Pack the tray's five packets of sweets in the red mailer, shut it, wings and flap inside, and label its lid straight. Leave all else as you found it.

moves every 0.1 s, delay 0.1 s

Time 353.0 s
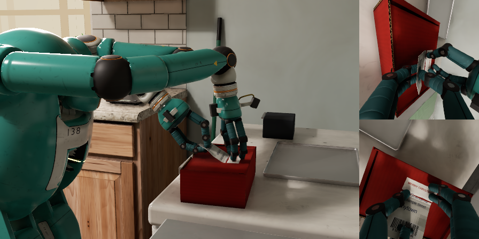C513 R532588511513599499523497403036t500473645i512527647m488527647e464533470 L514583517571568481566427483000t500506644i512495646m488494646e501537596

R501508499 Lt500503500i500497500m500498500
Rt500497502 Lt500504500i500497499m500497499
Lt500509501i500490500m500492500
Rt500496502 Lt500509501i500487499m500489499
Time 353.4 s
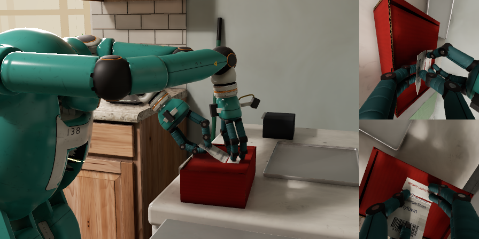C513 R532588511513599500523497403036t500474645i512527647m488527646e464533470 L514583517571568481566427483002t500510644i512491647m488490646e501537596

Lt500508501i500487499m500489499
Rt500495502 Lt500505501i500489499m500491500
hold
Rt500495502 Lm500500501
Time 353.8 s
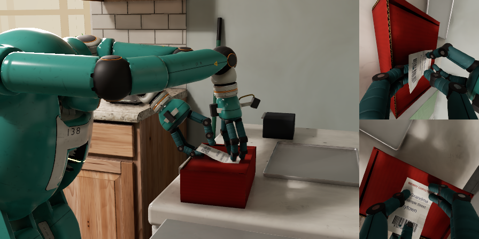C513 R532588511512599500523497403036t500473645i512527647m488527646e464533470 L515583516571568481566427483023t500519645i512479646m488478646e501537596

Lm500503500
Rt500494502 L497499501i500498500m500504500
L496499501i500499500m500504500
L494499501i500499500
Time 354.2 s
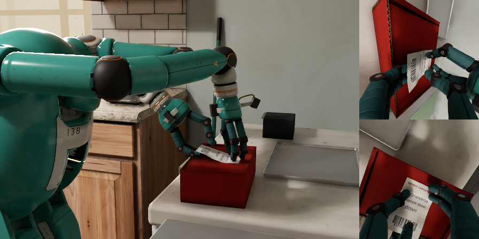C513 R532588511512599500523497403037t500473645i512527647m488527646e464533470 L514583516571568481566427483024t500520645i512477646m488479647e501537596

L494499501i500503500m500502500
Rt500494502 L494499501i500504500
L493499501e501494497
L494499501m500499499e501490497
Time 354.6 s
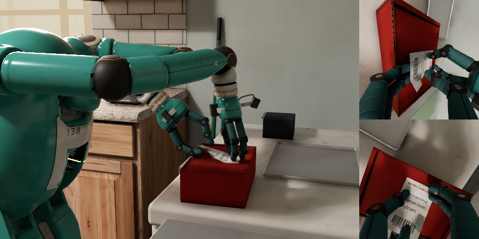C513 R532588511512599500523497403037t500473646i512527647m488527646e464533470 L512583517571568481566427483021t500520645i512479646m488483647e502536596

Rt500493501 L497500501e500490497
L498500501m500499500e499492498
L497500501
Rt500494502 L497500501
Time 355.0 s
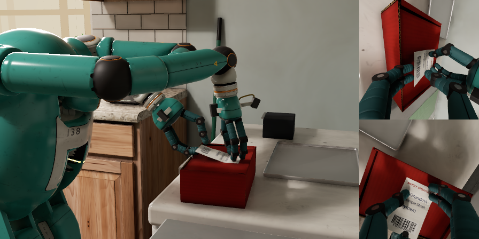C513 R532588510513599500523497403038t500472645i512527647m488527646e464533470 L510583517571568481566427483021t500520645i512481646m488482646e502533595

R500509500 Lm500499500
hold
L501501500
hold
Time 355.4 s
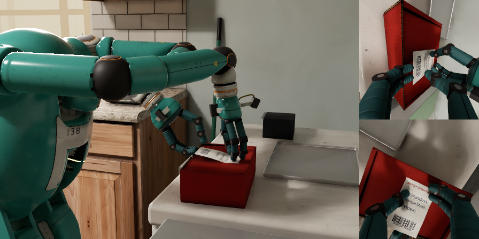C513 R532588510513599500523497403038t500472645i512527647m488527646e464533470 L509583518571568481566427483022t500520645i512481646m488481646e502533595

hold
Rm500501501
L502501500
hold
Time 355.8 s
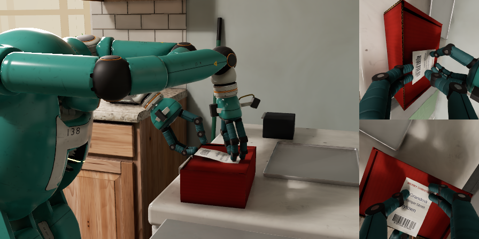C513 R532588510513599500523497403038t500472645i512527647m488527646e464533470 L509583518571568481566427483022t500520645i512481646m488481646e502533595

hold
hold
L497498504501500503500t500509500i500492500m500492500
L492495511502500507500i500491500m500491500
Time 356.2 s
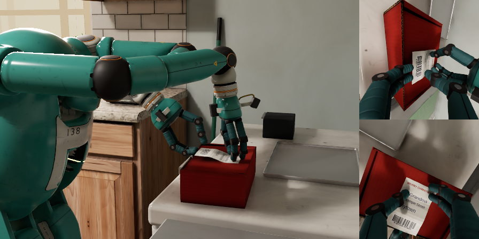C513 R532588510513599500523497403038t500472645i512527647m488526647e464533470 L509583518570568481566427482022t500520645i512481646m488481646e502533595

R500508501 L493489522503500509500t500508500
R499507501 L496485532503500510500
R491507503m500502500 L502484539503500511500m500499500
R481507505 L507487543503500511500
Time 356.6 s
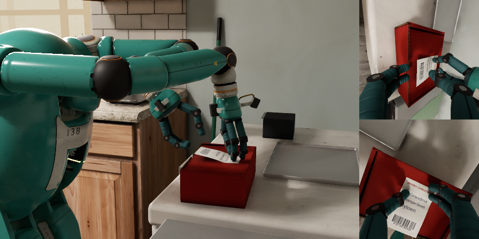C513 R531588510513599499522497403038t500472646i512527647m488527647e463533469 L506578529561578484575437480040t500529646i512472646m488472647e503529608

R470508508499500500500 L510488545503500510500e496486552
R465508508m500499500 L512489545503500509500e492485552
R464508504 L513489545503500509500
R469508498t500495501 L512489544503500510500
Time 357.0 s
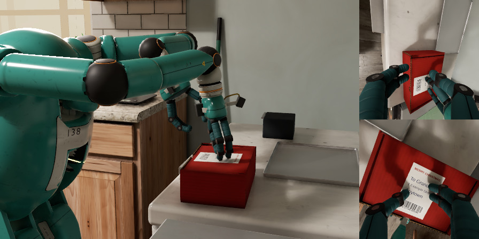C513 R519588514514599499522496403040t500471646i512527647m488528647e460534460 L510573548549586487583450478040t500529646i512472646m488472647e499523631

R485507488t500496501 L511491540503500509500
R504507480t500497501 L510492534502499507500
R521506479t500501501 L507495523502499505500
R532506483t500506500e507496513 L505497513501500503500
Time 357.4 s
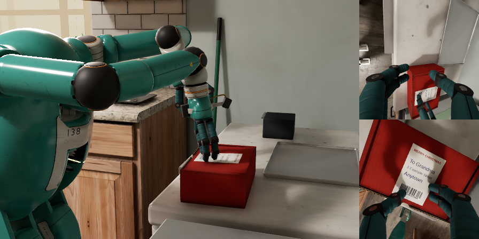C513 R516588509513599500522497403047t500463647i512527647m488527647e458535457 L514569565538592490589461477040t500529646i512472646m488472647e493520646

R537506492t500508500
R537506497t500508499 L502501501
R532506500t500507499
R526506497t500505499
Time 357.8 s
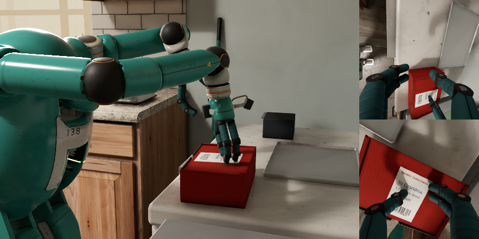C513 R530588507512599500523498403039t500470646i512527647m488527647e463533467 L514569567537593490589462476040t500529646i512472646m488472647e492519647

R512505484t500503500
R498505472
R483506475
R472506487
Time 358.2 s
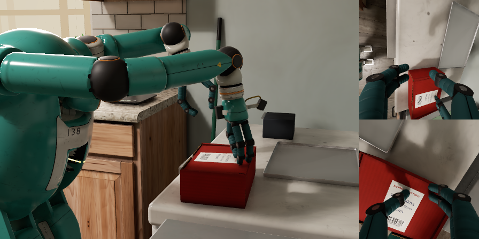C513 R533588500513599500522497403037t500473646i512527647m488527647e461533462 L515569567537593490589462476040t500529646i512472646m488472647e492519647

R466507499e487502475
R464507506t500499501e488501479
R465507509t500497501
R466507509t500495501
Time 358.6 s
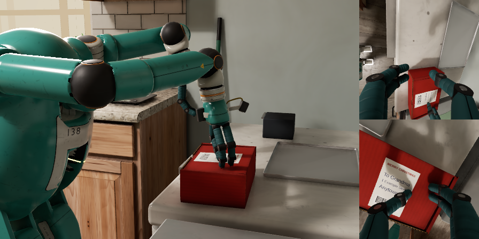C513 R519588500514599499522496403032t500478645i512527647m488527647e455534452 L515569567537593490589462476040t500529646i512472646m488472647e492519647

R474506506t500493501
R483506503t500492502
R492506502t500492502
Rt500492502
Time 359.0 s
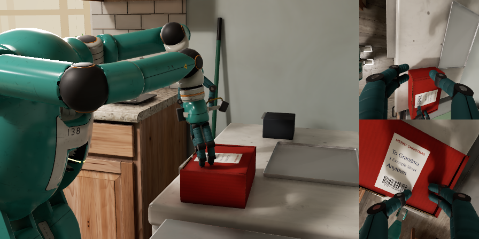C513 R511588503514599499522496403034t500476644i512527647m488527647e453534449 L515569567537593490589462476040t500529646i512472646m488472647e492519647

Rt500491502
hold
R498504501t500487502i500504500m500504500 Lt500504500i500496500m500496500
R498494500499500500500t500479501i500509500m500511499 Lt500508500i500492500m500492500
R498483497t500478501m500510500
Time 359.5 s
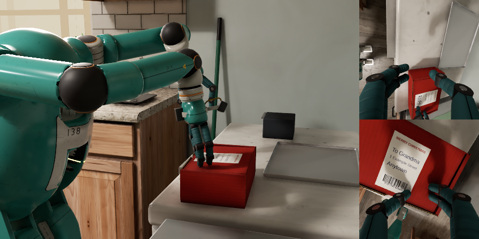C513 R510588502513599499522496403041t500471645i512528647m488529647e453534449 L515569567537593490589462476043t500531646i512470646m488470647e492520647

R495476486499501499500t500491500m500506500
R489476475t500503500
R484479468t500508500
R483481465e477486475
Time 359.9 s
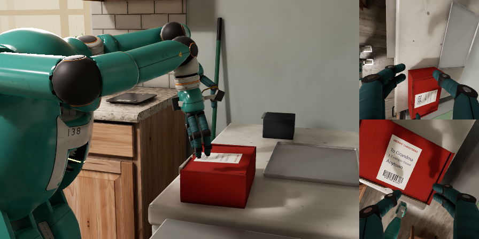C513 R507578495515599497521494402061t500458646i512535646m488536647e448529442 L515569567537593490589462476055t500537646i512464646m488465646e492519647

R483482465500500501500
R483481465
R483483467
R485486472
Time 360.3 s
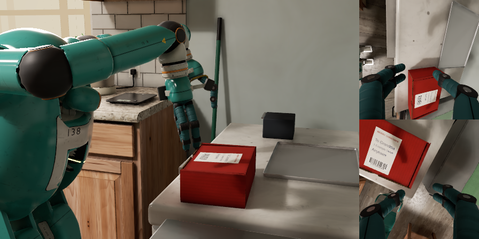C513 R499570480515599498521494402056t500462646i512535646m488536647e437524432 L515569567537593490589462476055t500537646i512464646m488464646e492519647

R490490481
R495494489
hold
R500500499
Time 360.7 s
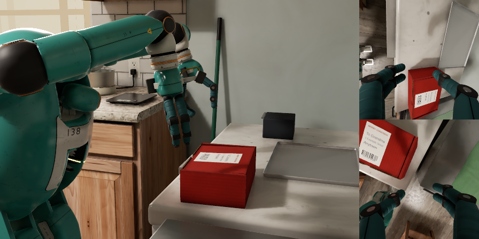C513 R495566473514599498521495402056t500462646i512535646m488536647e432522428 L515569567537593490589462476055t500537646i512464646m488464646e492519647

hold
hold
hold
hold
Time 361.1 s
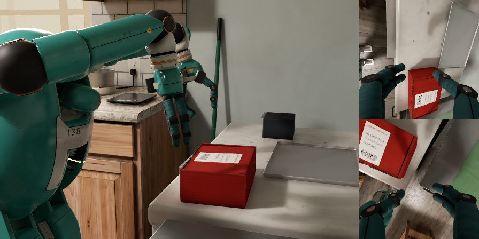C513 R495566473514599497521494402056t500462646i512535646m488536647e432522428 L515569567537593490589462476055t500537646i512464646m488464646e492519647

hold
hold
hold
hold
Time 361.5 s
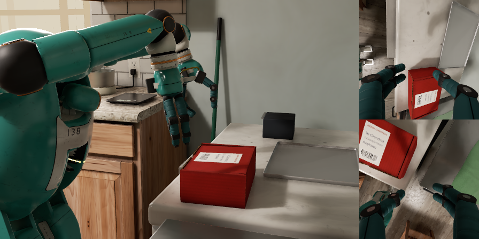C513 R496566473514599497521494402056t500462646i512535646m488536647e432522428 L515569567537593490589462476055t500537646i512464646m488464646e492519647

done
